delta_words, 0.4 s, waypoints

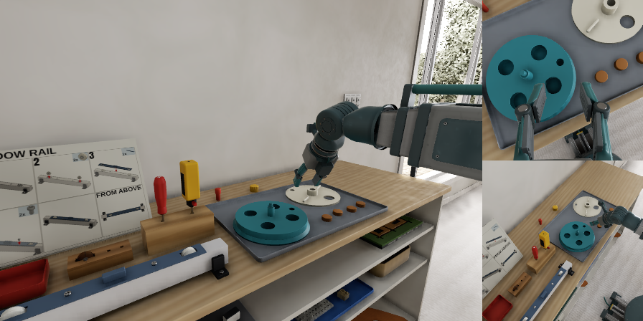R 184 236 675, -11 80 59, 99 3 14, 46. Base. Camera 397, 0 25 97, 100 1 0

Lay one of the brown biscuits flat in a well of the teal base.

R right 87 down 96 away 62 tipnear 3 cw 4 tipright 2 B500500500
